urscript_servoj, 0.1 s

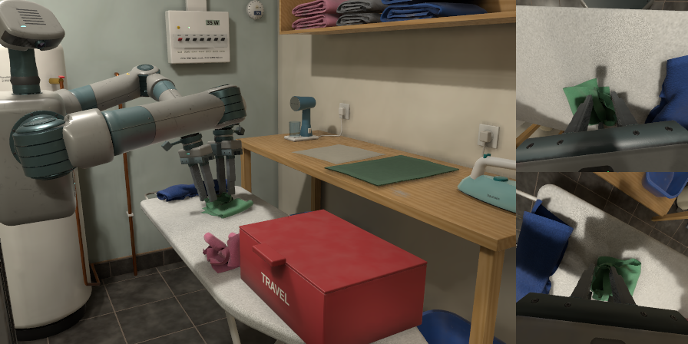R joints 98 -4 -104 71 -78 89 58, 611 92 920, -4 -17 -99, 27 -95 15, 36. L joints 105 30 -111 123 -97 63 -72, 532 63 919, 18 -16 -97, -22 95 -20, 45. Torso joints 666. Base. Camera 38 -1261 1369, 44 86 -25, 89 -46 -2
servoj([1.7141, -0.0755, -1.8105, 1.2454, -1.3638, 1.5524, 1.0149]) # right
rq_move(183) # right
servoj([1.8391, 0.5180, -1.9309, 2.1402, -1.6977, 1.1006, -1.2495]) # left
rq_move(165) # left
set_torso([0.666])
set_base([0.000, 0.000, 0.0000])

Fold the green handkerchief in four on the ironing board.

servoj([1.7236, -0.0656, -1.7927, 1.2453, -1.3467, 1.5583, 1.0132]) # right
servoj([1.8637, 0.5049, -1.9227, 2.1293, -1.6506, 1.1334, -1.2572]) # left
set_base([0.000, 0.000, 0.0005])
